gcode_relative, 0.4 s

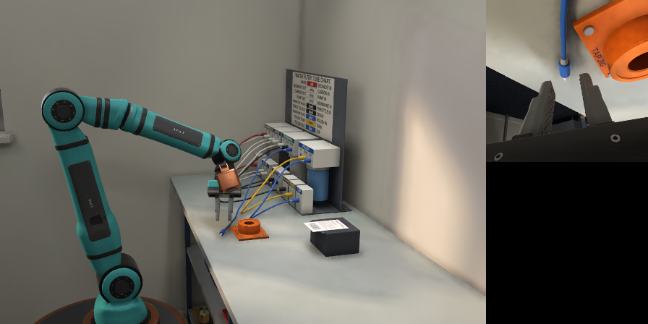R 401 -97 53, -20 -51 -84, 93 -36 0, 29. Camera -33 -1621 623, 30 92 -24, 95 -31 0

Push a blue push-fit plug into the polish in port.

G91 G1 X-4.8 Y-10.5 Z-24.2 A-2.2 B0.7 C-0.2 S29.3
